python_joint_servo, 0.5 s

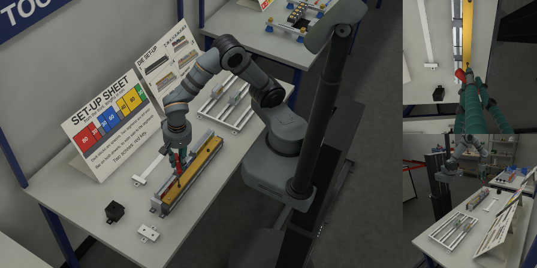R joints 32 -91 30 108 -13 49 90, 379 220 1050, 0 0 -100, -70 -71 0, 27. Torso joints 885. Base. Camera -223 1033 2295, 36 -58 -73, -85 -53 0
arm.servo_j([0.561, -1.581, 0.520, 1.881, -0.224, 0.863, 1.574])
arm.gripper.move(0.027)
torso.move(0.885)
base.move(0.000, 0.000, 0.000)

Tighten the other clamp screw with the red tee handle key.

arm.servo_j([0.505, -1.510, 0.496, 1.914, -0.217, 0.848, 0.406])
arm.gripper.move(0.017)
torso.move(0.883)
